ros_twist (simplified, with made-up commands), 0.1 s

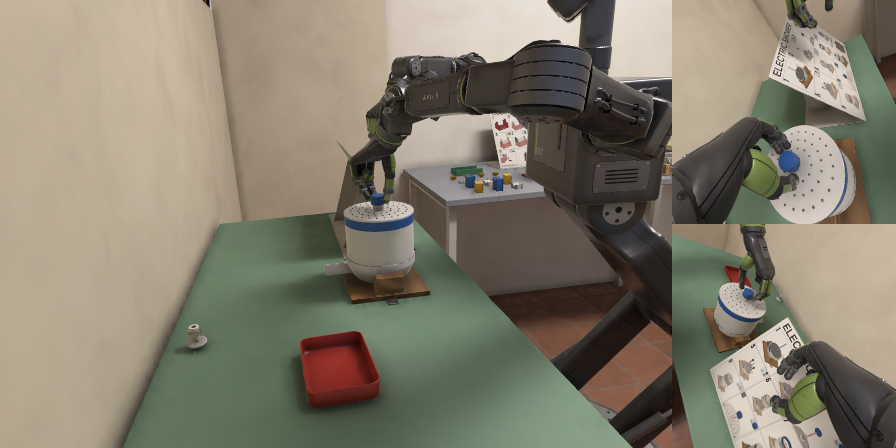R 445 -221 271, 0 1 -100, 72 69 1, 32, tips 15 23 124, 23 70 125, 6 70 125, -10 40 66, -22 39 59. L 491 68 206, 0 0 -100, -62 79 0, 37, tips 15 -21 125, 24 -72 125, 6 -73 125, -10 -40 66, -22 -39 60. Base. Camera 535 1030 457, 5 -95 -31, -100 -3 -7

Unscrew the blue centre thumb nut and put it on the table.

right_twist: {linear: {x: 0.000, y: 0.000, z: 0.000}, angular: {x: 0.00, y: 0.00, z: 0.00}}
right_gripper: {position: 0.032}
right_thumb: {thumb_x: 0.000, thumb_y: 0.000, thumb_z: 0.000}
right_index: {index_x: 0.000, index_y: 0.000, index_z: 0.000}
right_middle: {middle_x: 0.000, middle_y: 0.000, middle_z: 0.000}
right_ring: {ring_x: 0.000, ring_y: 0.000, ring_z: 0.000}
right_little: {little_x: 0.000, little_y: 0.000, little_z: 0.000}
left_twist: {linear: {x: 0.005, y: 0.006, z: 0.001}, angular: {x: 0.07, y: -0.03, z: -1.41}}
left_gripper: {position: 0.037}
left_thumb: {thumb_x: 0.000, thumb_y: 0.000, thumb_z: 0.000}
left_index: {index_x: 0.000, index_y: 0.000, index_z: 0.000}
left_middle: {middle_x: 0.000, middle_y: 0.000, middle_z: 0.000}
left_ring: {ring_x: 0.000, ring_y: 0.000, ring_z: 0.000}
left_little: {little_x: 0.000, little_y: 0.000, little_z: 0.000}
cmd_vel: {linear: {x: 0.000, y: 0.000}, angular: {z: 0.00}}
